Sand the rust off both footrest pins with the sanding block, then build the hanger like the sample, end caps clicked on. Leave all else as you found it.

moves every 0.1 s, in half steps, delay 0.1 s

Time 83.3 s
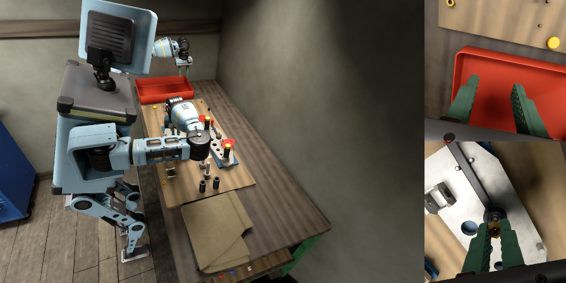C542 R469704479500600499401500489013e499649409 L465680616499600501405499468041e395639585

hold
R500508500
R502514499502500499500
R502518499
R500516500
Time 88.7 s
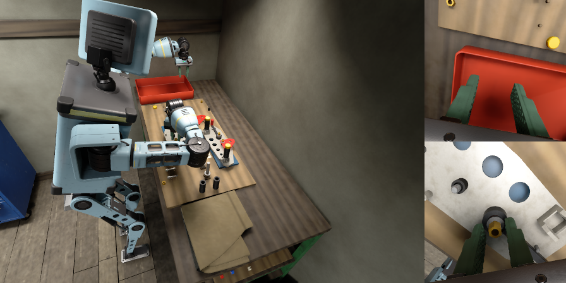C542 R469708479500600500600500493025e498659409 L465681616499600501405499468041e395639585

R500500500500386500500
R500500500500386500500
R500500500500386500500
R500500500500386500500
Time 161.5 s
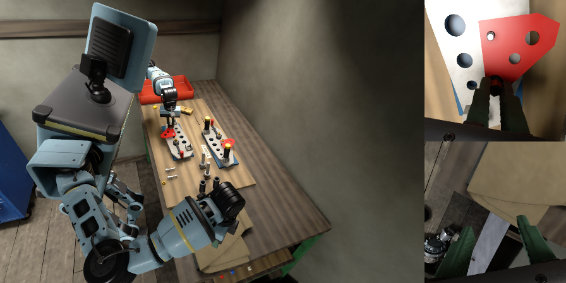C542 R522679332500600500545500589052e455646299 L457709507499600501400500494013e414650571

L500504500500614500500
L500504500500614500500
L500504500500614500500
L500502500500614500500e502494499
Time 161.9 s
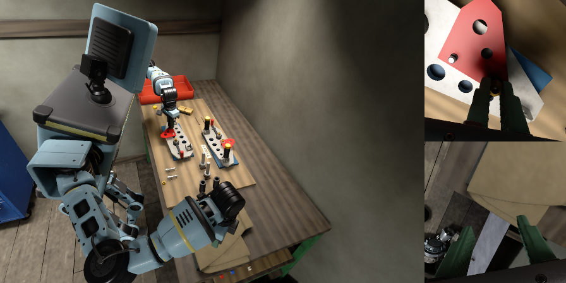C542 R522679332500600500545500589052e455646299 L457709508500600500440500580013e414650571

L500502500500614500500
L500502500500616500500
L502502499500616500500
L502502499500608500500
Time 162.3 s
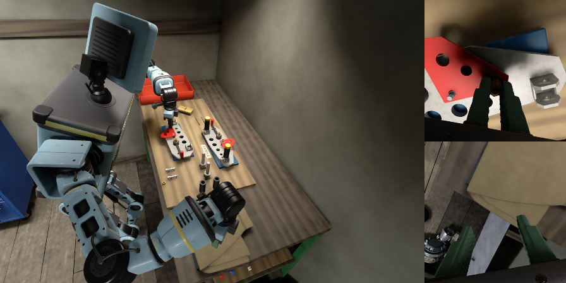C542 R522679332500600500545500589052e455646299 L457709508500600500523500597013e414650571

L502502499500576500500
L500502500500540500512
L500502500500516500500
hold
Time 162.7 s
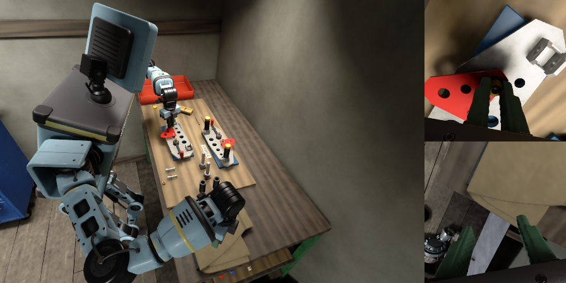C542 R522679332500600500545500589052e455646299 L457709508500600501573500569017e414650571

hold
L500500500500494500500
L500500500500462500500
L500500500500428500500e500494500
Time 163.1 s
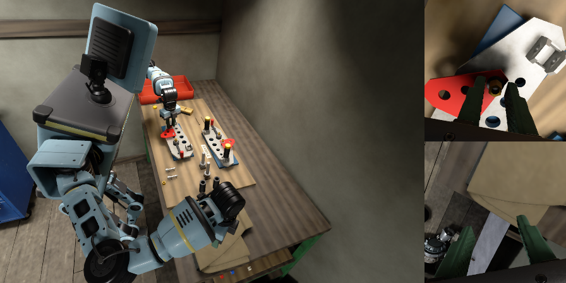C542 R522679332500600500545500589052e455646299 L457709508500600501574500568025e414650571

L500500500500404500500
L500500500500392500500
L500500500500388500500
L500498500500386500500
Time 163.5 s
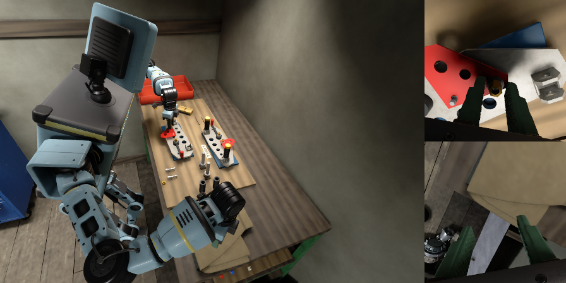C542 R522679332500600500545500589052e455646299 L457709507500600500514500599025e414650571

L500500500500386500500
L500500500500386500500e502498499
L500500500500384500500
L500498500500386500500
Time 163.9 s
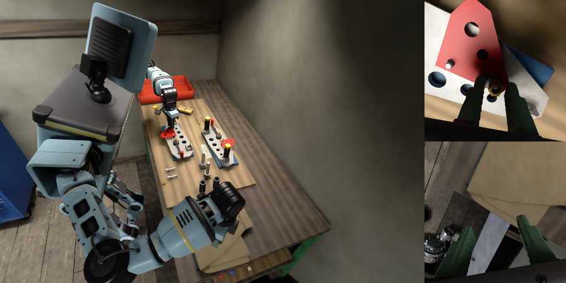C542 R522679332500600500545500589052e455646299 L457709508500600501433499574025e414650571

L500500500500386500500
L500500500500384500500e502498499
L500500500500386500500
L500500500500386500500
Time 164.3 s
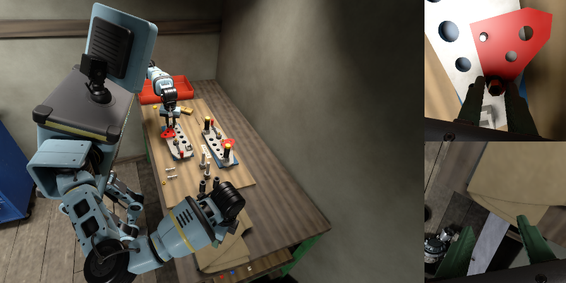C542 R522679332500600500545500589052e455646299 L457709508500600501400500496025e414650571

L500500500500384500500
L500500500500386500500
L500500500500386500500e500494500
L500500500500386500500
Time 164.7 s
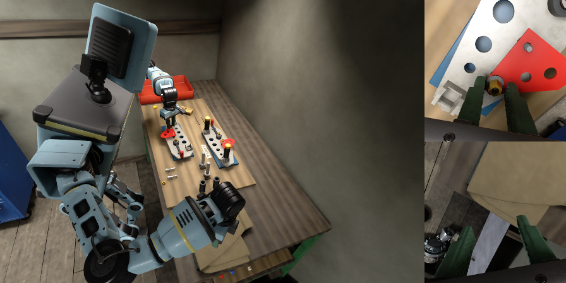C542 R522679332500600500545500589052e455646299 L457709507500600500439500421025e414651571

L500500500500386500500
L500500500500386500500
L500500500500386500500
L500500500500386500500
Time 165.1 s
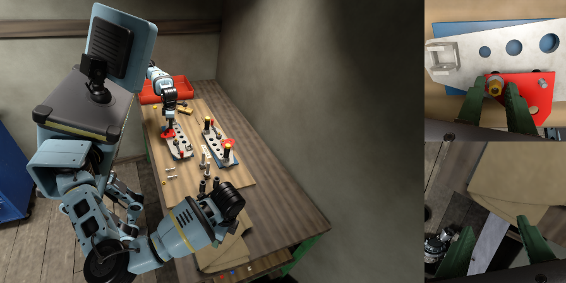C542 R522679332500600500545500589052e455646299 L457709507500600500522500402025e414651571

L500500500500386500500e503496498
L500500500500392500500
L500500500500424500500
L500500500500460500475
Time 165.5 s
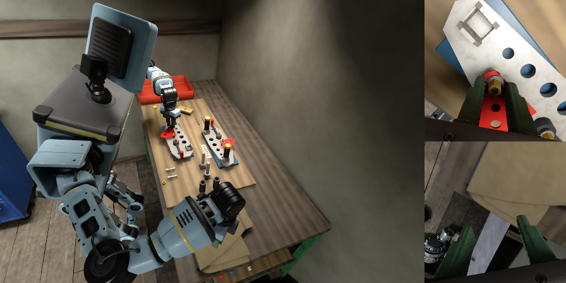C542 R522680332500600500545500589052e455646299 L457709507500600500588500453025e413650571

L500500500500484500500
hold
hold
hold
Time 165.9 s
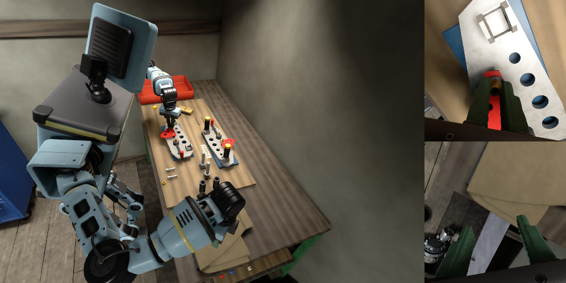C542 R522679332500600500545500589052e455646299 L457709508500600500595500470013e413651571

hold
L500500500500536500500
L500502500500576500500
L500502500500596500500
L500502500500608500500
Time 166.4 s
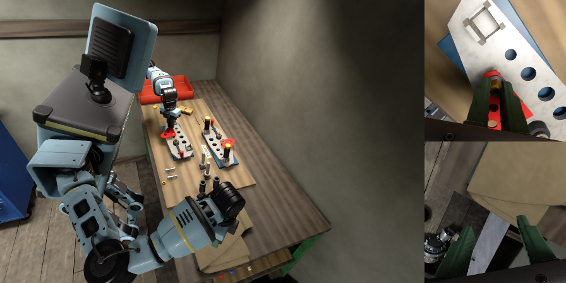C542 R522679332500600500545500589052e455646299 L457709508500600500583500444013e413651571

L500502500500614500500e503494498
L500504500500616500500
L500504500500614500500
L500504500500614500500
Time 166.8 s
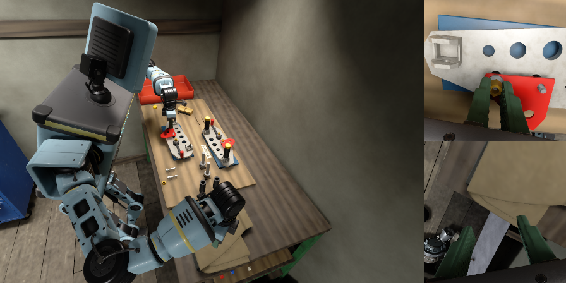C542 R522679332500600500545500589052e455646299 L457709508500600500524500403013e414650571

L500504500500614500500
L500504500500614500500
L500504500500616500500e502498499
L500504500500616500500
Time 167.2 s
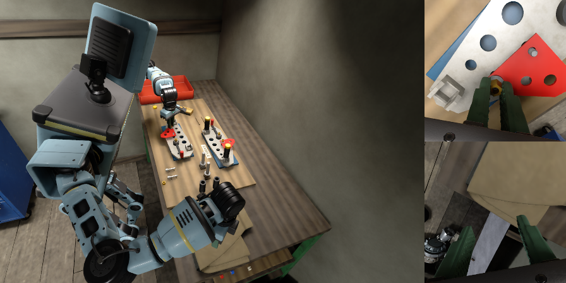C542 R522680332500600500545500589052e455646299 L457709508500600501433500426013e414651571

L500504500500614500500
L500504500500614500500
L500504500500614500500e502496499
L500504500500614500500
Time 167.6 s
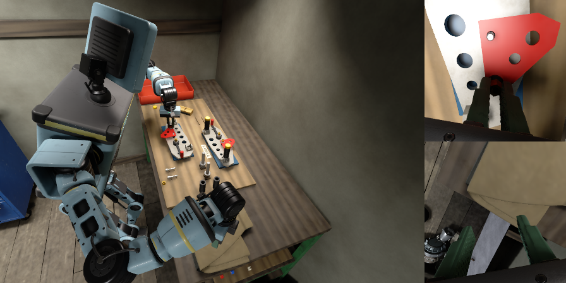C542 R522679332500600500545500589052e455646299 L457709508500600501400500505013e414651571

L500504500500614500500
L500504500500616500500
L500504500500616500500
L500504500500614500500e503496498
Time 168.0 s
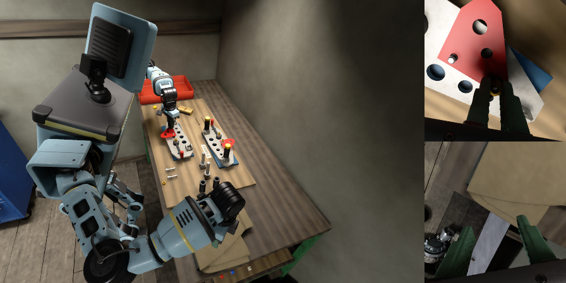C542 R522679332500600500545500589052e455646299 L457709508500600501440500580013e414650571

L500502500500614500500
L500502500500614500500
L500502500500614500500
L500502500500608500500
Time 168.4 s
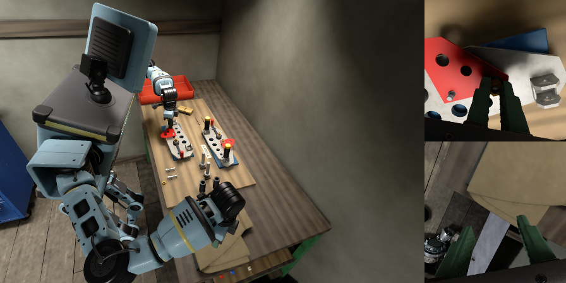C542 R522679332500600500545500589052e455646299 L457709508500600500523500597013e414650571

L500502500500576500500
L500502500500540500512
L500502500500516500500
hold
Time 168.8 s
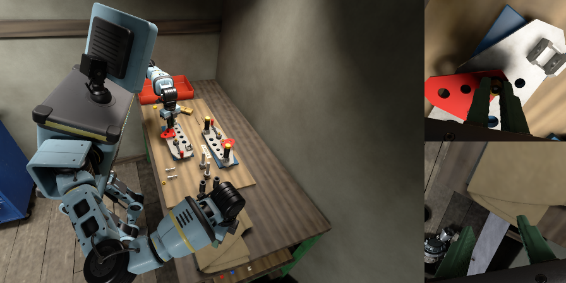C542 R522679332500600500545500589052e455646299 L457709508500600500573500569016e414650571

hold
L500500500502494499500
L500500500500464500500e503494498
L500500500500430500500
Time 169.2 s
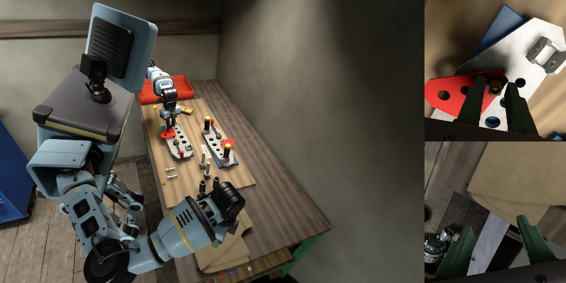C542 R522679332500600500545500589052e455646299 L457709508500600501573499569025e414650571

L500500500500404500500
L500500500500392500500
L500498500500386500500
L500500500500386500500
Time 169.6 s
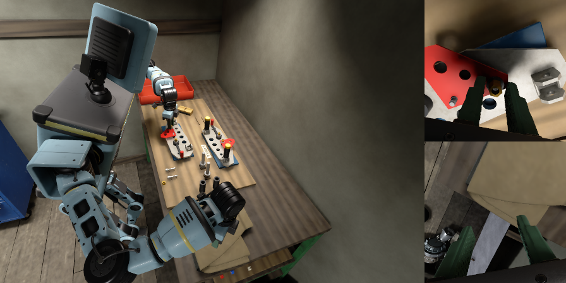C542 R522679332500600500545500589052e455646299 L457709508500600501514499599025e414650571

L500500500500386500500e502496499
L500500500500386500500
L500498500499386498500
L500500500500384500500
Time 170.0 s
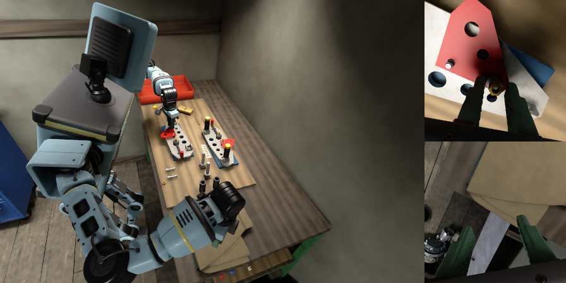C542 R522679332500600500545500589052e455646299 L457709508500600501433499574025e414650571

L500500500500384500500
L500500500500386500500e500496503
L500500500500386500500
L500500500500386500500
